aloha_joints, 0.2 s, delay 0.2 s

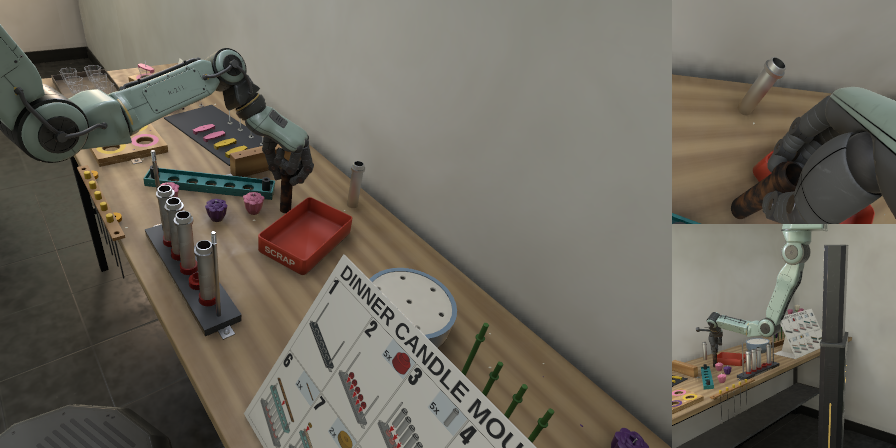R joints 10 16 82 -34 -78 60, 630 -199 102, 1 -4 -100, 36 -93 4, 19, tips 19 37 148, 31 75 150, 7 76 150, -13 52 68. Torso joints 832. Base. Camera -131 -715 689, 71 35 -61, 51 -85 11
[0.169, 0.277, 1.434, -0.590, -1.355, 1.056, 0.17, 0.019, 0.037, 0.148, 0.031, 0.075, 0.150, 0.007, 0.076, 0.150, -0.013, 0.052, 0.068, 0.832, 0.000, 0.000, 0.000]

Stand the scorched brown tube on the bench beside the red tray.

[0.170, 0.276, 1.435, -0.589, -1.354, 1.055, 0.20, 0.019, 0.035, 0.149, 0.031, 0.077, 0.150, 0.007, 0.078, 0.150, -0.013, 0.052, 0.068, 0.832, 0.000, 0.000, 0.000]
